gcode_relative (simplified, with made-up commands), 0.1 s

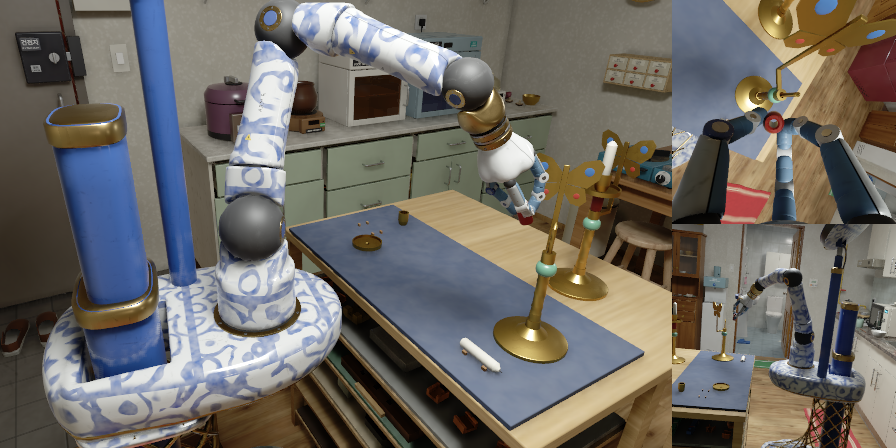R 502 -151 1085, 57 -6 -82, 29 -92 27, 11, tips 0 -31 150, 5 2 144, -4 2 143. Base. Camera -70 -757 1410, 31 85 -43, 94 -34 2

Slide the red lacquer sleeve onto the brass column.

G91 G1 X1.8 Y-3.9 Z4.6 A4.1 B-0.5 C-5.0 S0.0
